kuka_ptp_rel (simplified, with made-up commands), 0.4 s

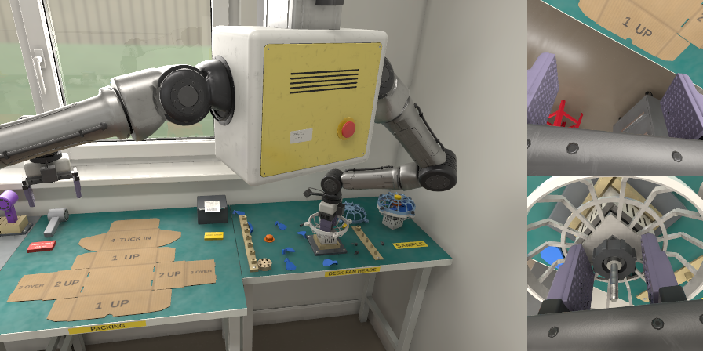R joints -22 46 -22 114 30 -74 4, 228 -341 850, 0 0 -100, 50 -87 0, 45. L joints -8 79 -6 117 74 -83 27, 360 480 1099, 0 0 -100, 0 -100 0, 94. Torso joints 543. Base. Camera -605 426 1540, 79 -46 -41, -49 -87 3

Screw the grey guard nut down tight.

R: PTP_REL {A1 8.26, A2 8.84, A3 -14.87, A4 0.10, A5 1.87, A6 6.19, A7 -36.26}
L: PTP_REL {A1 -0.10, A2 0.05, A3 0.05, A4 0.02, A5 0.02, A6 0.05, A7 0.01}
